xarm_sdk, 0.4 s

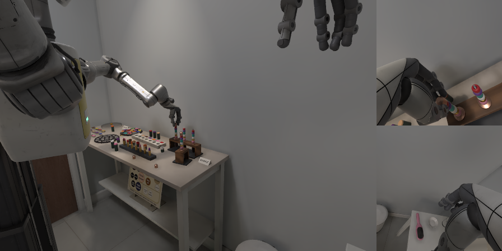R 499 -453 1338, 0 0 -100, 100 0 0, 104, tips 9 -10 133, 25 112 135, 7 113 135, -11 113 131. L 587 426 972, 1 -2 -100, -86 -51 0, 14, tips 16 -36 134, 26 -65 135, 6 -66 135, -11 -46 60. Base. Camera 169 -697 1298, 39 88 -27, 91 -42 -2
right.set_servo_cartesian([499.3, -453.2, 1338.2, -179.9, 0.0, 90.0])
right.set_gripper_position(850)
right.move_thumb(8.8, -10.0, 133.1)
right.move_index(24.9, 112.3, 134.9)
right.move_middle(6.5, 112.7, 135.3)
right.move_ring(-11.4, 113.1, 131.3)
left.set_servo_cartesian([587.1, 425.9, 972.5, 179.8, -0.9, -59.1])
left.set_gripper_position(112)
left.move_thumb(16.2, -35.8, 133.5)
left.move_index(25.6, -64.9, 135.0)
left.move_middle(6.1, -66.4, 135.1)
left.move_ring(-11.0, -46.4, 60.0)
base.move(0.0, 0.0, 0.0)

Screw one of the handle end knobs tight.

right.set_servo_cartesian([499.8, -453.8, 1337.7, -179.9, -0.1, 90.0])
right.move_thumb(8.8, -9.9, 133.1)
left.set_servo_cartesian([588.1, 424.1, 971.4, 179.8, 0.1, -9.4])
left.set_gripper_position(167)
left.move_thumb(16.2, -32.9, 133.6)
left.move_index(25.5, -69.3, 134.9)
left.move_middle(6.1, -70.1, 135.3)
left.move_ring(-11.0, -44.4, 65.0)
base.move(0.1, 0.1, 0.0)
